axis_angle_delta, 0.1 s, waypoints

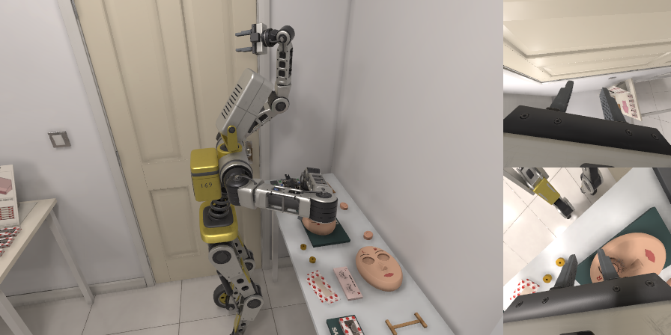R 327 -107 113, -14 8 -99, 46 89 1, 38. L 128 241 785, -81 57 -15, -6 -33 -94, 50. Base. Camera -30 -1093 960, 12 85 -51, 99 -16 -3

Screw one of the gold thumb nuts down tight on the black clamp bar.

right position: -0.9 -6.6 -2.4; rotation: -0.21 -0.43 0.88 13.2
left position: 0.1 0.0 0.0; rotation: -0.23 0.91 -0.34 0.9
base: 0.0 0.0 -0.1
